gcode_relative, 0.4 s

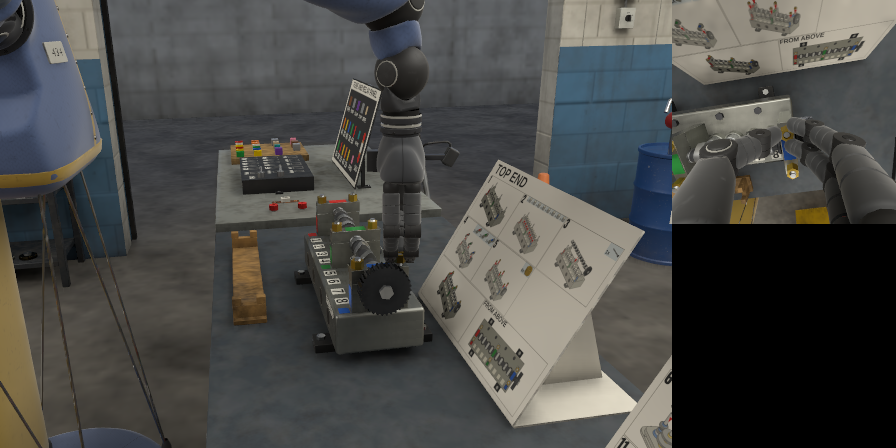R 752 -476 183, 0 0 -100, -15 -99 0, 4, tips 0 -14 176, 15 13 177, -15 12 178. Base. Camera 561 -1335 513, 10 94 -31, 99 -11 -2

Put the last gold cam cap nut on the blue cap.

G91 G1 X-0.3 Y0.2 Z-3.0 A0.0 B0.0 C0.0 S0.0
